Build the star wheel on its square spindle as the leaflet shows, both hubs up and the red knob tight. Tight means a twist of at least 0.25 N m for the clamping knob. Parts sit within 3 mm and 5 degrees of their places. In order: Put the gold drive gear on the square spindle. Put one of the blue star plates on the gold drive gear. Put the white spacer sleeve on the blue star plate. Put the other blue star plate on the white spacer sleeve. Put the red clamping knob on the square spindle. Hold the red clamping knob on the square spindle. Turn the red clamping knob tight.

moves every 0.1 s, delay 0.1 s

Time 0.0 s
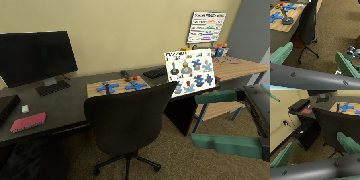C531 R531540290421544542546499589110e616580266 L410546273566558547546519413110e360575203 E499531

hold
B501501496
B505505487
B511511474
B517516461
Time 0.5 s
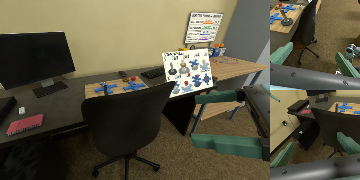C531 R531540290421544542546499589110e616580267 L409545273566558548546519413110e359575203 E499531

B522520450
B526524441
B529526433
B532528428
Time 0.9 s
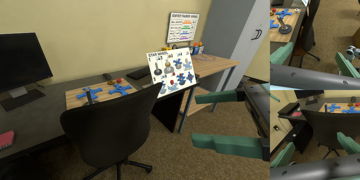C531 R531540290421544542546499589110e616580266 L410546273566558548546519413110e360575203 E499531

B533529425
B533529424
B532528426
B531527431
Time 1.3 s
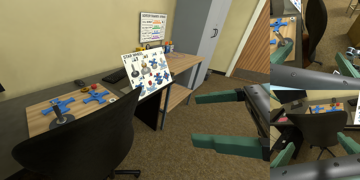C531 R531540290421544542546499589110e616580266 L410546273566558547546519413110e360575203 E499531

B528525437
B524521445
B519517455
B513513467
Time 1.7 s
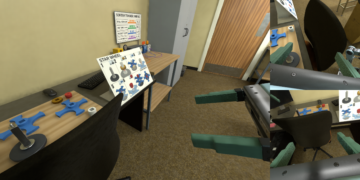C532 R531540290421545542546499589110e616580266 L410546273566558547546519413110e360575203 E499531

B508508480
hold
hold
hold
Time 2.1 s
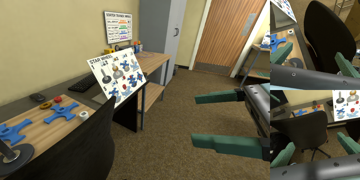C531 R531540290421545542546499589110e616580266 L410546273566558547546519413110e360575203 E499531

hold
hold
hold
hold
E503500
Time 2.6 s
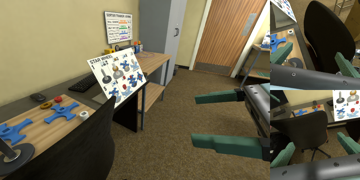C531 R531540290421545542546499589110e616580266 L410546273566558548546519413110e360575203 E499531

E520500
E550501
E584502
E611503
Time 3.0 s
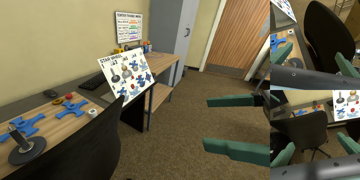C532 R541540284429545555561499580110e621580246 L419546288573558536531519407110e358575227 E509531

E624503
E619503
E598502
E564501
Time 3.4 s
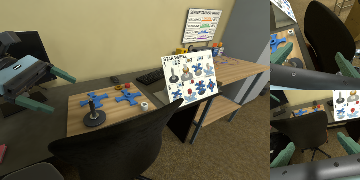C532 R564539257464545582592499540110e616580185 L459545320581558496482519404110e376575296 E538532

hold
hold
hold
hold
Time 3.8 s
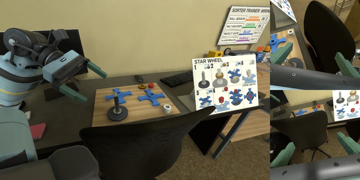C532 R567539250474545586595499530110e610580173 L470545324580558487471519406110e385575310 E544532

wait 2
L502502505500499500464
L505505511500498500500
L509510520499495500500
L513514529498493500500
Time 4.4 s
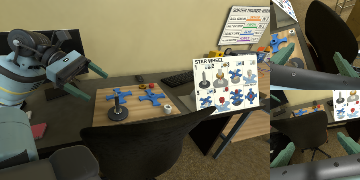C532 R567539250474545586596499530110e610580172 L471547328581558488473519406087e385574310 E544532

L516517537498491499500
L519520543498490499500
L520521546498489499500
L520521546498489500500
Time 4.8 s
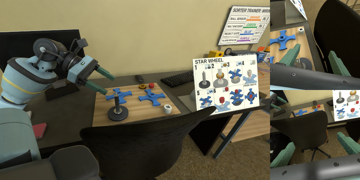C532 R567539250474545586596499529110e610580172 L479554344582557497486515402074e385571312 E544532

L520521546498489500500
L519521546498488499500
L519521547498488499500
L520521546497489499500
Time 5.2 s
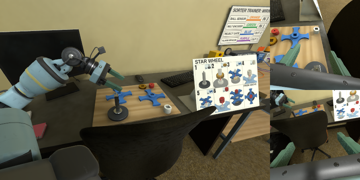C532 R567539250474545586596499529110e610580172 L487564364582557508502511401074e386560317 E544532

L519521546498489499500
L517521547498488499500e520436518
L517521548498488499500
L519521548498488500500
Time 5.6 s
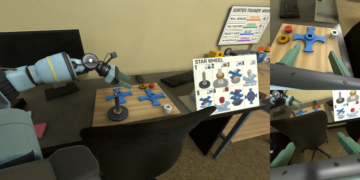C532 R567539250474545586596499529110e610580172 L496573384580557519518507402074e395535325 E544532

L519520549498488500500
L520521548498489499500
L520521547498489499500
L519520545499489499500
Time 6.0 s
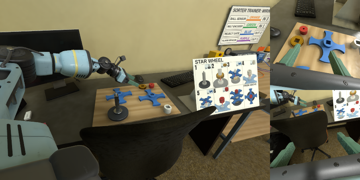C532 R567539250474545586596499529110e610580172 L504582404577557529533503406074e414530334 E544532

L518517540499490499500
L515515534498491499500
L511510524499493500500
L507506514500496500500
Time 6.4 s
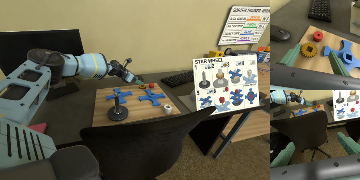C532 R567539250474545586596499529110e610580172 L511590420573558537546500411074e429535339 E544532

L504502507500498499500
hold
hold
hold
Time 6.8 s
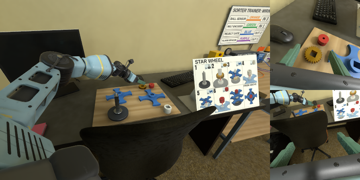C532 R567539250474545586596499529110e610580172 L512591423572557539548500412074e432536340 E544532

L502502501
L505506502
L508513503
L509517503
L508518503
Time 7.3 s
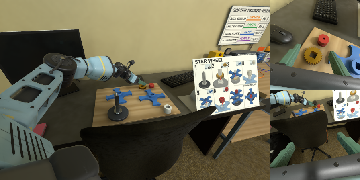C532 R567539250474545586596499530110e610580172 L515595424572557539548500412074e436540341 E544532

L504516502
L502514501
L501510500500500500460
L500506500500500501460
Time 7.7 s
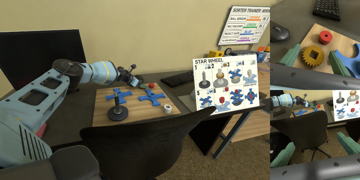C532 R567539250474545586596499530110e610580172 L517601424572557539548500412074e438544341 E544532

L500502500500500500460
L500501500500500500460
L500501500500500500490
L500501500500500500490
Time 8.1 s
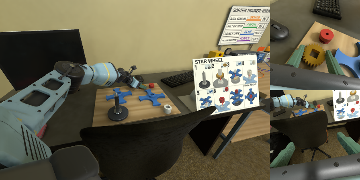C532 R567539250474544586596499530110e610580172 L517602425572557539548500412054e438545341 E544532

L500501500500500500490
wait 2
L500495500
L499488499
L495475494
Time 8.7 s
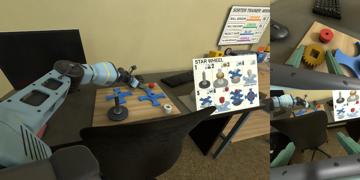C532 R567539250474545586596499530110e610580172 L516600424572558539548500412054e437543341 E544532

L489467487
L480467477
L474473468500499500500
L473477466
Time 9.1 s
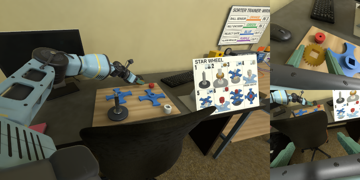C532 R567539250474544586596499530110e610580172 L509587415571558540549501413054e423529337 E544532

L475479468e461479482
L477481470e464483481
L477482471499500499500e468483480
L477481471
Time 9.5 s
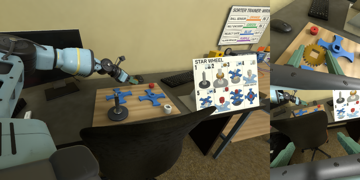C532 R567540250474544586596499530110e610580172 L498579402571557540549500413054e407520329 E544532

L477481471
L477480472
L476480471
L474479469500499500500
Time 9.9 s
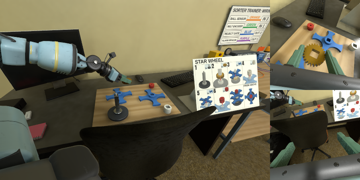C532 R567540250474544586596499530110e610580172 L488571389571557540549500413054e396512318 E544532

L472480466
L470483464
L468487462
L467493461
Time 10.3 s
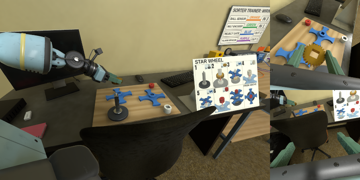C532 R567540250474544586596499530110e610580172 L476564373571557541550500413054e384506301 E544532

L467498461500499500500
L470502464
L475503471
L483503481
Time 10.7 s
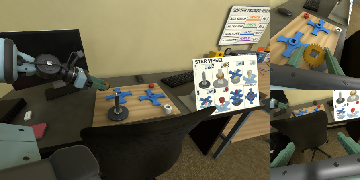C532 R567540250474544586596499530110e610580172 L464564358571557542550500414054e374507283 E544532

L490502489
L495501496
hold
hold
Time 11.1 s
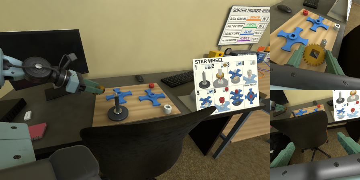C532 R567540250474545586596499530110e610580172 L461565355571557541550500414054e372508279 E544532

L500499500
hold
hold
L499499500
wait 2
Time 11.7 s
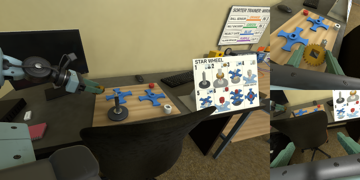C532 R567539250474545586596499530110e610580172 L461565355571557541550500414054e372508279 E544532

hold
L505499500
L512499501500499500500
L523500502500498500500
L531500502
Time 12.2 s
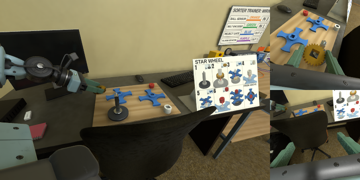C532 R567539250474545586596499529110e610580172 L464565356570558542551500414054e377503283 E544532

L534500502500498500500
L532501502
L523504501
L512507500
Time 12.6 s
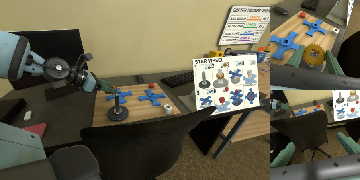C532 R567540250474545586596499529110e610580172 L478566357569558543553500415054e390492292 E544532

L504508500
L501510500
L500511500
L500511499
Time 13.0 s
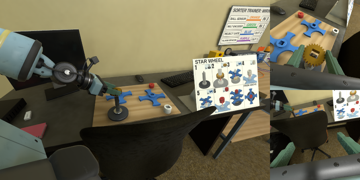C532 R567540250474545586596499529110e610580172 L480570357569558544553500415054e392493296 E544532

L500509499
L500508500
hold
L500504499499499500500
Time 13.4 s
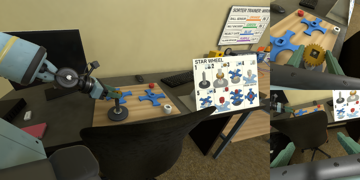C532 R567540250474544586596499530110e610580172 L480573357569557544553501415054e392494298 E544532

hold
hold
L499507499
L499514499
L500525500
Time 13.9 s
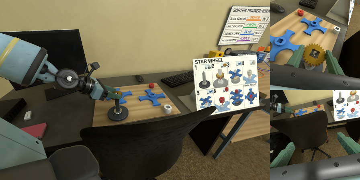C532 R567540250474544586596499530110e610580173 L480574357570556544553501415054e392495300 E544532

L500533499
L500535499
L500535499
L500530499
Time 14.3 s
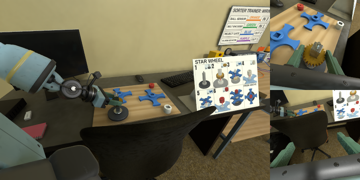C532 R567540250474544586596499529110e610580173 L480587357569557544553501415054e394501309 E544532

L500524499
L500517499
L500513499
hold
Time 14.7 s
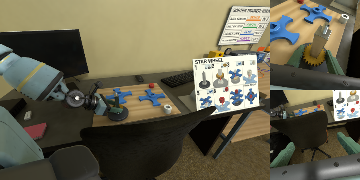C532 R567540250474545586596499530110e610580172 L480595357569557544553501415054e395506313 E544532

hold
L500503499
hold
L500503499499499500520
hold
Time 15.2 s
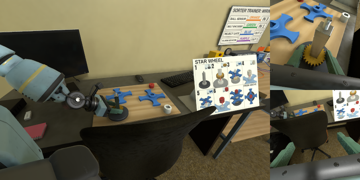C532 R567540250474544586596499530110e610580172 L480596357569557544553501415054e395506313 E544532

hold
hold
hold
L499494500
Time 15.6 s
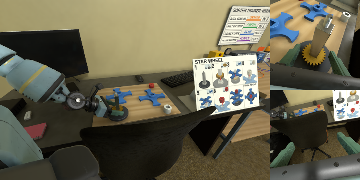C532 R567539250474545586596499530110e610580172 L480597357569557544554500416074e395506314 E544532

L499486500
L499472500
L499460500
L499451499
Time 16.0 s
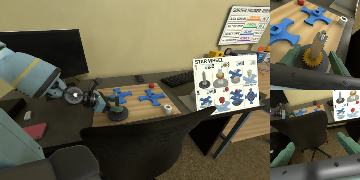C532 R567539250474545586596499530110e610580172 L480585357569557544554500416074e394499306 E544532

L499447500
L498447507
L496454516499499501488
L495476531499498501500
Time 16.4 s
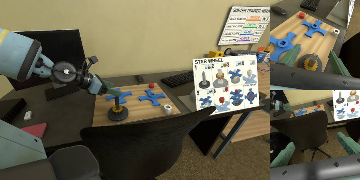C532 R567539250474544586596499530110e610580173 L479563360568558544555500416066e390492293 E544532

L494499545
L494518550499499501500
L494525549500498501500
L495528547500498501500
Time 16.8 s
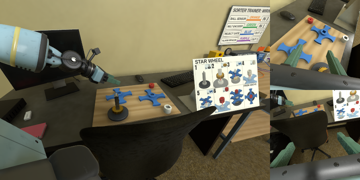C532 R567539250474545586596499529110e610580172 L476567379567559545556500417062e391501305 E544532

L495530545500498501500
L495535536500498501500
L497537523500498500500
L499530511
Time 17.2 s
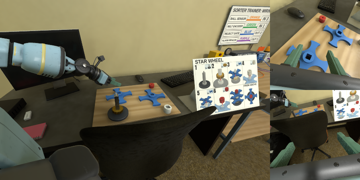C532 R567539250474545586596499529110e610580172 L475582395565560546558499419062e392516316 E544532

L499519503
L500508500501499501500
L500503500
hold
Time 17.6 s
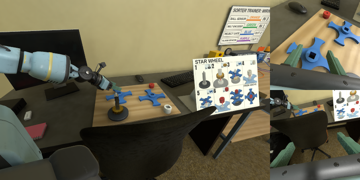C532 R567539250474545586596499529110e610580172 L474587396564560548559501419062e393518319 E544532

hold
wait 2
L502504501
L503508502
L504515503499500499500
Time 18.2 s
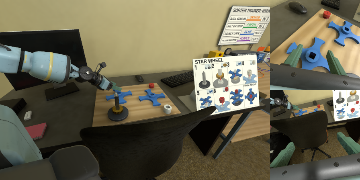C532 R567540250474544586596499530110e610580172 L475588396564560548559501420062e394519320 E544532

L505519504
L504520503
L503517502
L502513501
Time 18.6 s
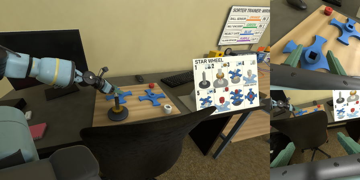C532 R567540250474545586596499529110e610580172 L477596397565560547559499420062e395525323 E544532

L500511500500501500460
L500507500500501500460
L500503500500500500460
L500501500500500500460
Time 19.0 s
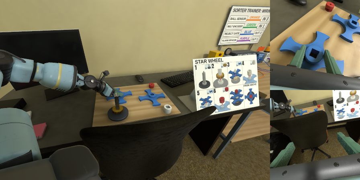C532 R567539250474545586596499530110e610580172 L477599398565560547559499419043e395527323 E544532

L500501500500500500490
L500501500500500500490
L500501500500500500490
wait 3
L500496500
L500488500
L500474500
